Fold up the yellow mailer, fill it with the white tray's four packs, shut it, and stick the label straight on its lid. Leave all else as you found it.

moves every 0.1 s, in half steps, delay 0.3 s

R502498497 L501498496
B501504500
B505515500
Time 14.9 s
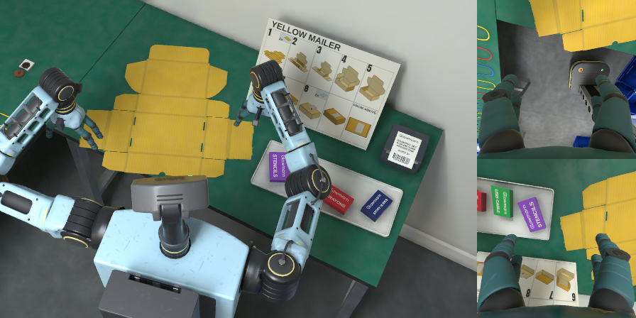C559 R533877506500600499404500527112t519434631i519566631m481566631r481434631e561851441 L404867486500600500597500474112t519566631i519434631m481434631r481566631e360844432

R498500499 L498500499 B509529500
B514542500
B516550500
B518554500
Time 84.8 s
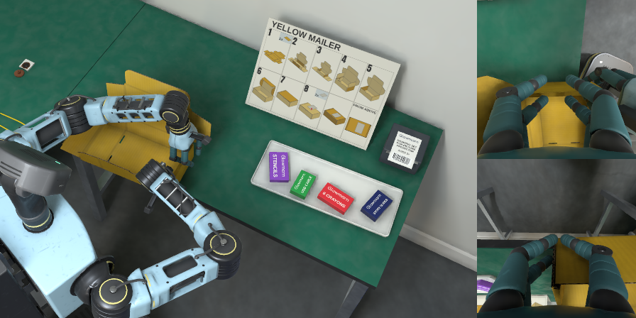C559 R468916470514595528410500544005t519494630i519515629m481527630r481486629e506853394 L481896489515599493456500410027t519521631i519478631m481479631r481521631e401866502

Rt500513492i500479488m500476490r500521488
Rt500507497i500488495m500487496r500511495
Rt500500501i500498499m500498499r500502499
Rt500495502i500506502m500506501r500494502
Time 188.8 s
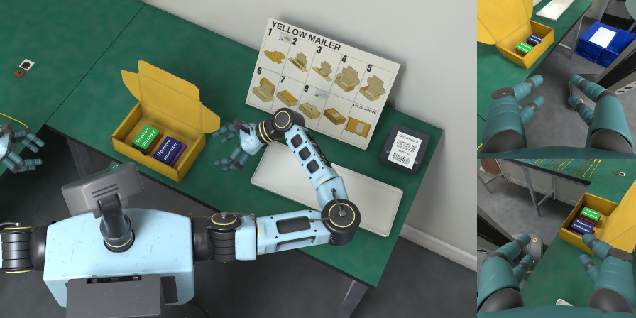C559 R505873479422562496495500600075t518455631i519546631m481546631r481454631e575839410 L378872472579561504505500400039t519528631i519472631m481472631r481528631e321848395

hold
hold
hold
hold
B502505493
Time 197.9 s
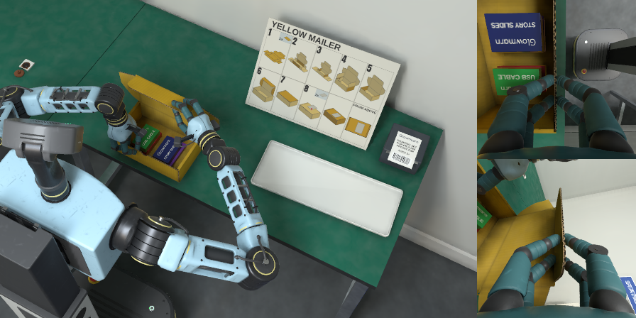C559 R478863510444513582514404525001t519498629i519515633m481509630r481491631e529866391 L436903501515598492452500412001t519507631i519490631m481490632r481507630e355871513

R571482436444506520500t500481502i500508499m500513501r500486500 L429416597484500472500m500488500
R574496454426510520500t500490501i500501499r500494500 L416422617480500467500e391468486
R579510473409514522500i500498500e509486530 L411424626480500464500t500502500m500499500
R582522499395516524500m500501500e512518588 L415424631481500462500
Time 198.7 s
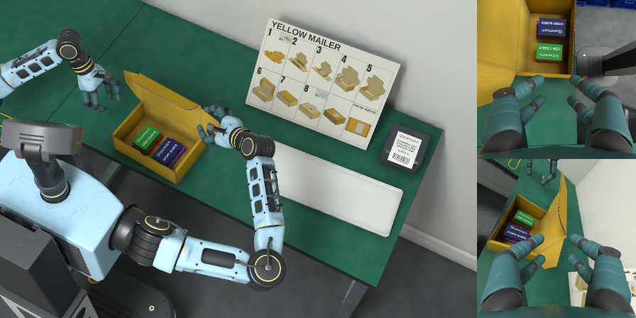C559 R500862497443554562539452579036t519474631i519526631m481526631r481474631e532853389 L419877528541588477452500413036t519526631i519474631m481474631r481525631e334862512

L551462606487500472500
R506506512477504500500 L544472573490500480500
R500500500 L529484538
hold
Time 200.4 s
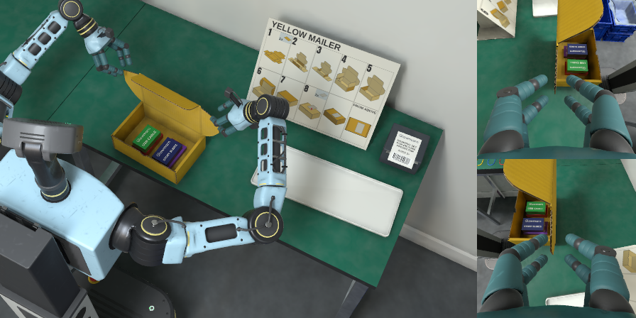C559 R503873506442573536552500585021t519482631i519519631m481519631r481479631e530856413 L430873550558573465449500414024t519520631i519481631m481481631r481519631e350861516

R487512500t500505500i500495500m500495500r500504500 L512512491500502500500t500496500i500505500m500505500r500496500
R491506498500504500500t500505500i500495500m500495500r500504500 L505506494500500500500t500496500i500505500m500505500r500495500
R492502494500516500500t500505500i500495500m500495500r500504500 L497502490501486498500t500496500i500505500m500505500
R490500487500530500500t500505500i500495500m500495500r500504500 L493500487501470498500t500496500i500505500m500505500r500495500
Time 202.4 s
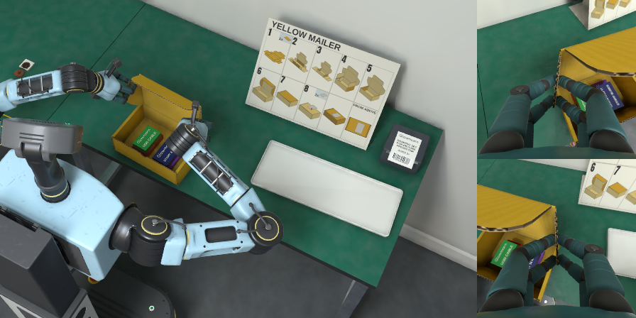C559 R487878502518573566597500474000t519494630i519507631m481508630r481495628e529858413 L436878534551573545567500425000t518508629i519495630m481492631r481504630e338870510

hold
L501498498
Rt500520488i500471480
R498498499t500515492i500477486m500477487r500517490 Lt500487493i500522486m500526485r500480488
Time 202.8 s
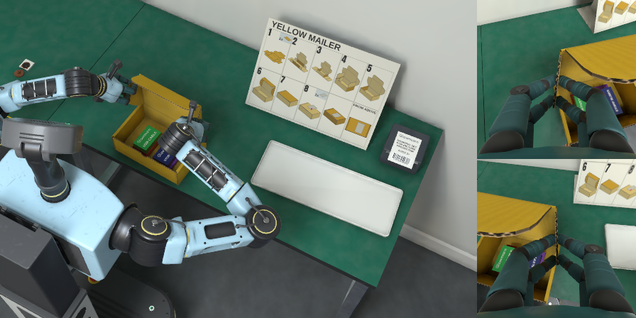C559 R487878502521573565595500469000t519494630i519507631m481508630r481495628e529858415 L436878534549573548570500429000t518508629i519495630m481491631r481504630e340870511

R500498497t500505497i500492496m500492496r500506497 L502500494500500500500t500495498i500508496m500509496r500493496
R502498497500496500500t500499500i500501500m500501500r500499500 L502500491500498500500t500501500i500499500m500499500r500501500
R501498496t500497500i500503500m500503500r500497500 L503500490500500500500t500503500i500497500m500497500r500503500
R498498496500494500500t500495500i500505500m500505500r500495500 L503500490500502500500t500505500i500496500m500495500r500505500
R492500497500494500500t500483500i500517500m500516500r500481502 L506500489499506502500t500517501i500482500m500484499r500519501
R487500500500492500500i500519499m500517499r500484502 L508500486499506502500t500514501i500480499m500483498
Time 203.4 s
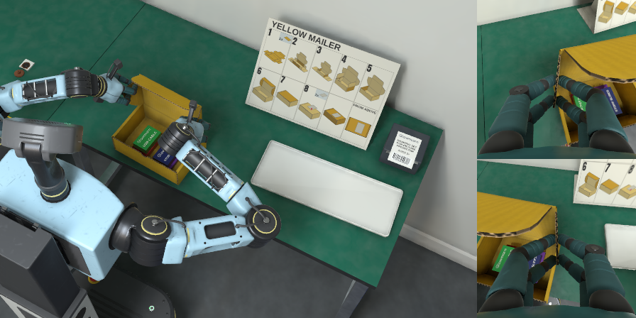C559 R487878502520573565595500470000t519493631i519509631m481510631r481493629e529858415 L436878533549573548570500429000t518509630i519492631m481489632r481506630e340870511

R482500504i500514499m500516498 L512500484500508500500i500481498m500485498
R479500504500494500500i500505500m500510498 L514500483i500493499
R476498504500494500500r500497501 L516498482500508500500i500501500m500497498
R475498506500492500500i500498501m500500499 L516498482i500504501m500502499
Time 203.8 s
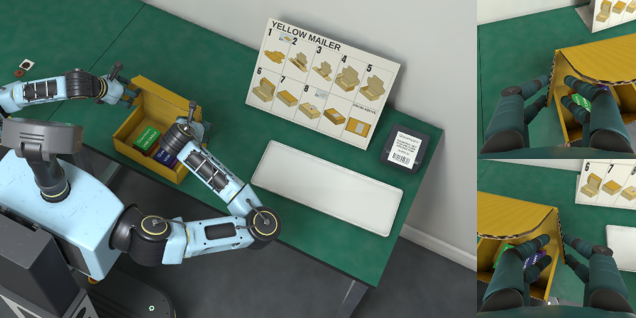C559 R486878502518573566596500473030t519478631i519524631m481526631r481479630e529858415 L437878532550573547569500427031t518523631i519476631m481473631r481521631e341871511

R474498507500492500500m500497500 L519498482500508500500m500505499
R475498509500492500500m500495500 L519498482i500505500m500506500
R478500508500492500500i500493499m500493501 L516500482500510500500i500507499m500507500
R483500505500488500500i500491498m500494501 L513500487500512500500i500509499m500506501
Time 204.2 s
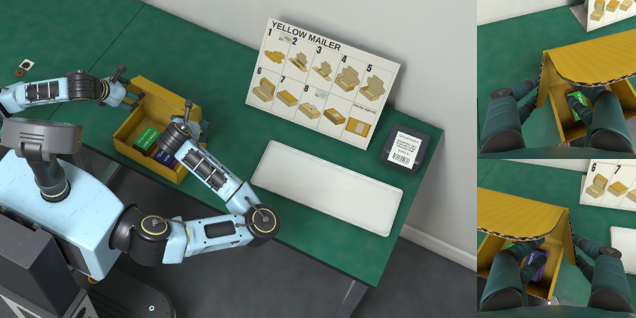C559 R483878503516573567597500476038t519475631i519529632m481533630r481475631e528859417 L440878529551573545566500425038t518524631i519470631m481467630r481525631e343871511

R492500497500480500500i500490498 L502500491500522500500i500511499
R504500488500470500500i500489498 L490500497500530500500i500512498
R522498479500464500500i500489498 L473498509500536500500i500513498
R538494471500460500500i500488498 L457494519500540500500i500513498e421474484
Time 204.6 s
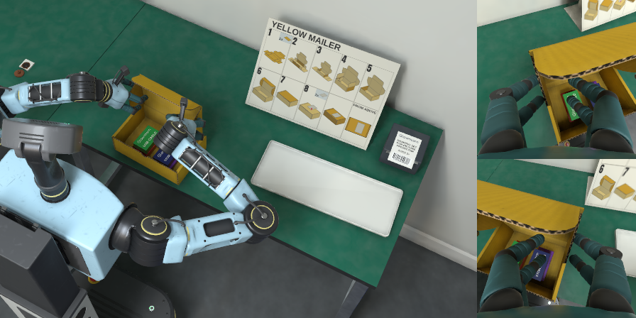C559 R480878504513573567598500481039t519475631i519531632m481527631r481475631e527859418 L442878527553573543563500422040t518524631i519468632m481474630r481525631e344871511

R551482464500458500500 L443482527500542500500i500512498
R556472458503456500500i500491498 L434474529501546498500
R557482453515450504500i500494498 L432482528504550485500
R555498452528446509500i500498499 L431498527508554471500i500500499
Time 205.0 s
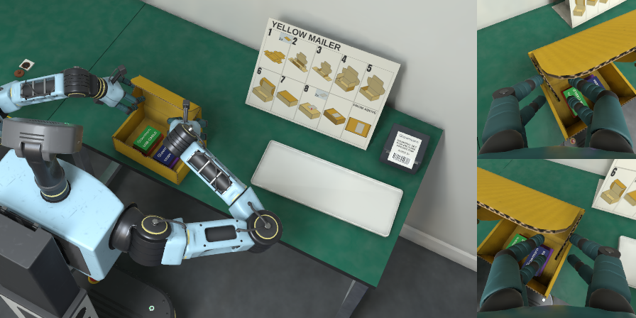C559 R483877501501573568600500499033t519475631i519524631m481526631r481475631e531857406 L438878529560573532548500412032t518525631i519476631m481475631r481525631e334868509

R554514451539442512500i500502500 L432512525509556459500i500495500
R556520455544444515500i500506501 L434518529510556455500i500493501
R567520473539442512500i500506502 L445518544508558461500
R575516498531440509500i500505501 L463516560505564471500i500496501
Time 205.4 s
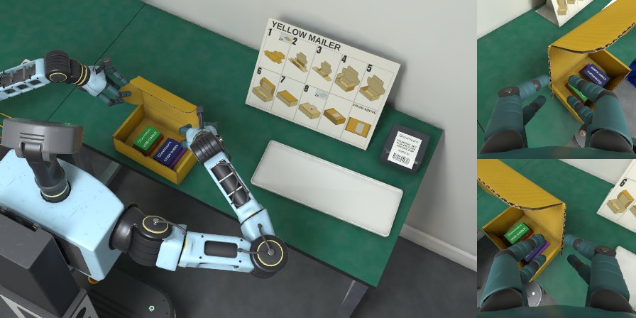C559 R491876494480568571597502526027t519475631i519518629m481525631r481475631e531849383 L428876532572568516523499403026t518525631i519482630m481475631r481525631e317863501

R575512524519434505500i500503501 L484514572502570481500
R566506542512426504500e518570606 L506510573501574488500
R551502558508428503500 L531506568499574494500
R535498568503434502500 L548500558501568498500
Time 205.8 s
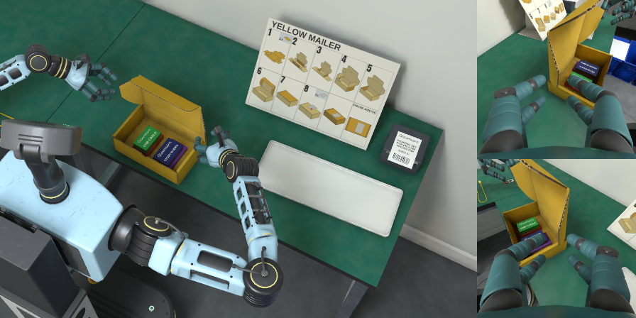C559 R499879490454553571584500555032t519475631i519524631m481525631r481475631e530846376 L420878539585553493492500400033t518525631i519476631m481475631r481525631e316867499

R517498556502452501500 L547498537502550501500
hold
hold
R494496501500496497500
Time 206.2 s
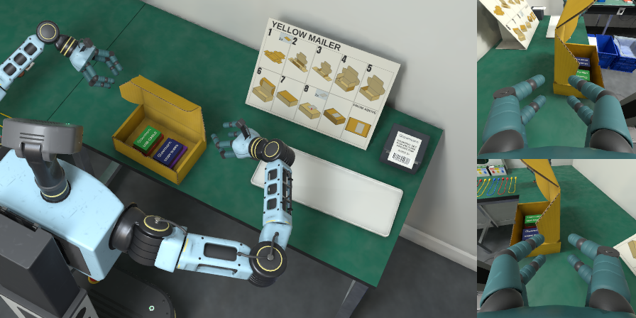C559 R508879499430549552559499581033t519475631i519525631m481525631r481475631e531857397 L424879550579549463456501410033t518525631i519475631m481475631r481525631e340870511

hold
hold
R483502512501500498500 L516500492500502500500
R467502520502500497500 L529500482503502500500
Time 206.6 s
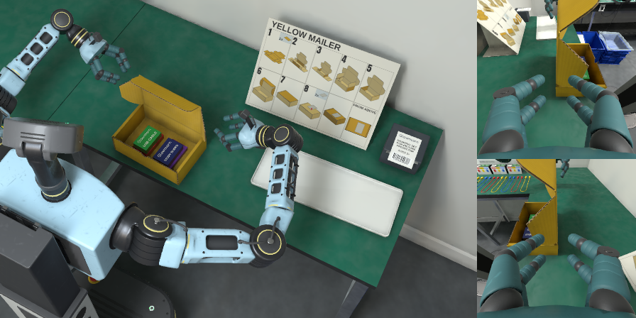C559 R508879501426550546552499586033t519475631i519525631m481525631r481475631e531858402 L427879551575550456449502414033t518525631i519475631m481475631r481525631e344869513

R454500523 L537500473
R450498519 L537500466
R450498514500496500500 L536498464500504500500
R450498514500492500500 L536498464500508500500
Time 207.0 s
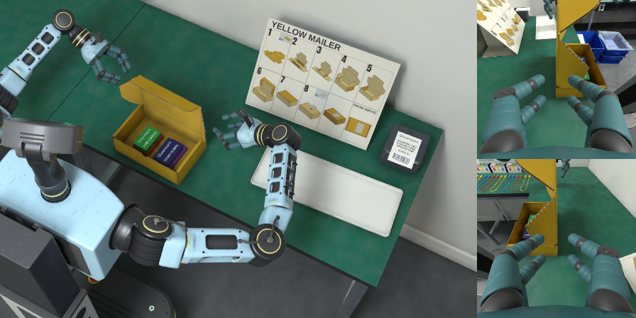C559 R505879504426550546552498586033t519475631i519525631m481525631r481475631e531859404 L430879550574550456448502415033t518525631i519475631m481475631r481525631e345869513

R452498516500488500500 L537498466500514500500
R452500519500484500500t500500501 L539500467500516500500
R454500523500482500500 L540500468500518500500t500501501
R459500523500482500500t500499501 L539500472500518500500
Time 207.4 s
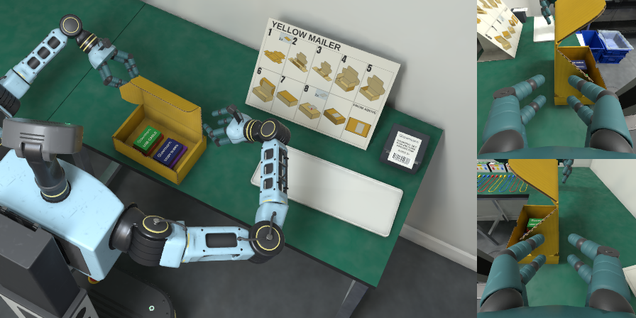C559 R498879506426550544550497587033t519475631i519525631m481525631r481475631e530860407 L435879544573551454446502416033t518524630i519475631m481475631r481525631e348870513

R468500518 L530498481t501501501
R480498510501492498500
hold
hold
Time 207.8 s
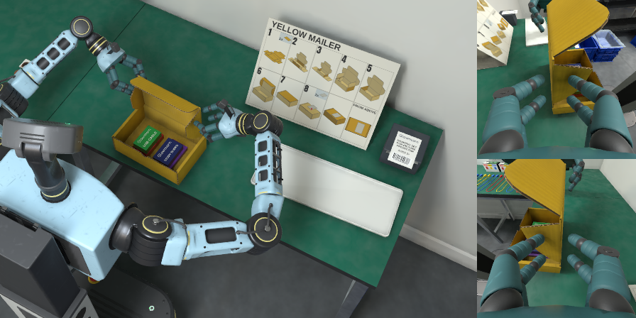C559 R492879510422550537541498591033t518475631i519525631m481525631r481475631e528861414 L441879540569550448438502421034t518525631i519475631m481475631r481525631e354870514

R496500499500500500500
R498500499
R497500498501500498500 L498500496504502498500
R488502486515492491500 L492502481515508491500
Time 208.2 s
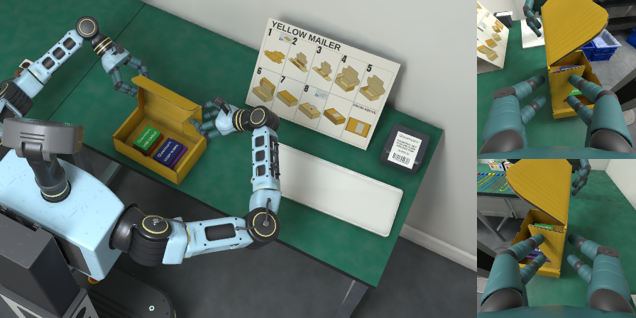C559 R490879510421550535539497592034t518475631i519525631m481525631r481475631e528861415 L443879539567551446437502423034t519525631i519475631m481475631r481525631e355870514

R478506473528484481500 L484506465531514483500
R468514457546478467500e512498449 L477514449551520474500e436524478
R461522446560476456500t501501499e514496430 L470522438566524468500t499500500
R457532441571474449500e514492414 L468532434577524464500
R457540441573474446500 L468540434582526463500
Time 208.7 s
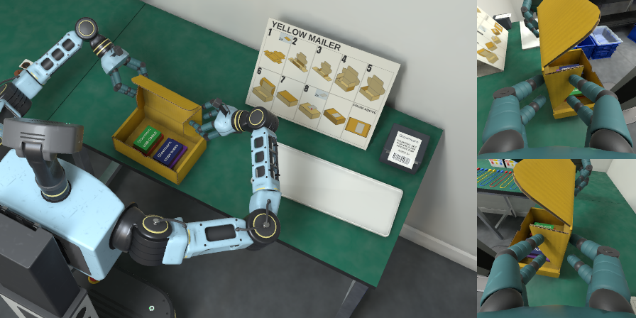C559 R488880508422552536534488593034t518474631i519525631m481525631r481475631e529861411 L441880537568552448434512426034t519525631i519475631m481475631r481525631e350872512

R465542447568468446500 L470544444580532466500
R475540457556460448500i500498500 L474542459574540477500i500502500
R488532470535442446500t499501500i500497500 L479534476565558495500t500499499
R496526482513428441500t499501500i500497499m500499500r500502499 L484526488559572516500i500503500
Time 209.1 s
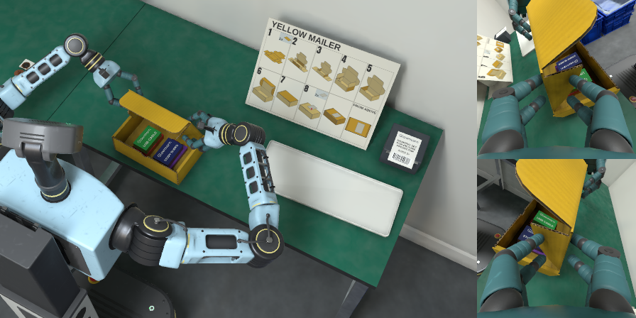C559 R483885500432557546514449585036t519475631i519527631m481525631r481475631e531860398 L437885528572557461432551447036t518526631i519473631m481475631r481525631e336876506

R501524486498424435500t499504499i500492498m500494499r500507498 L488522493555578533500t501498499
R501524488492428430500t500505499i500490498m500492498r500509498 L488524496555572540500m500501500r500499500
R498530483495442435500t500505499m500492498r500508498 L487530490554558535500t500496499i500508498m500506499r500494499
R495534483503458444500t500498501i500501500m500504501r500495501 L487534487550542521500t500500501i500502499m500500501r500501500
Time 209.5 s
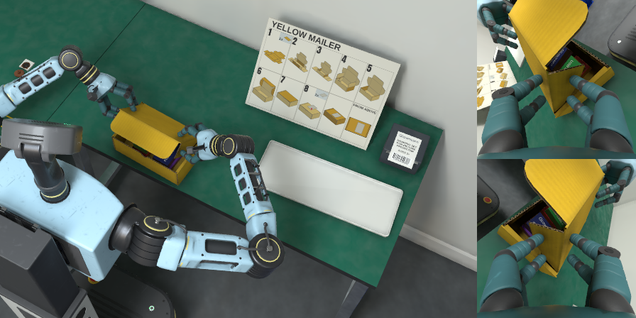C559 R481890496437568538474435571036t518474631i519527631m481525631r481476631e530861402 L434891524563568463424565490038t518526631i519472632m481475631r481525631e338875507

R494532485508472461500 L488532486538528510500t500501501
R494526488510484477500i500503501 L493526489524516501500m500497501r500503501
Rm500503501 L495516493
R498510496504496495500 L498508496506504499500i500500501
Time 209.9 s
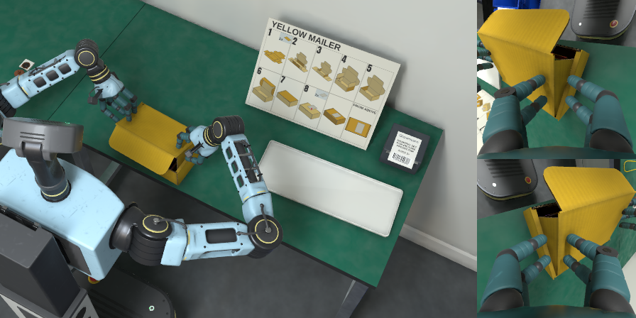C559 R481896493454586520435451558030t518478630i519524631m481520630r481481630e529860410 L431896523540586469418549530031t519524631i519476631m481477631r481523631e343872511

Li500500501
hold
L498500499
R498500499
